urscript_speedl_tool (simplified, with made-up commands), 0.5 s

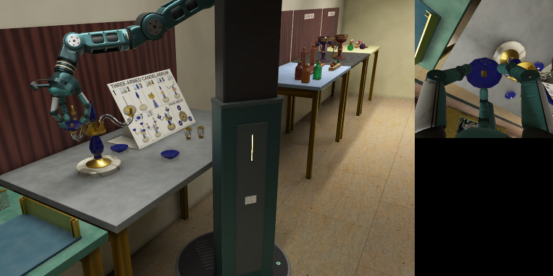R -453 347 1123, 1 100 3, 38 -4 92, 58, tips 0 -35 152, 32 19 153, -34 19 153. Base. Camera 587, -1 35 94, 100 2 0

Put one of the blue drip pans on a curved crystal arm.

speedl(in_tool([0.001, -0.001, 0.003, 0.00, 0.00, 0.00]), a=5)
rq_move(181)
set_thumb([0.000, -0.013, 0.003])
set_index([0.012, 0.008, 0.005])
set_middle([-0.012, 0.007, 0.005])
set_base([0.000, 0.000, 0.000])
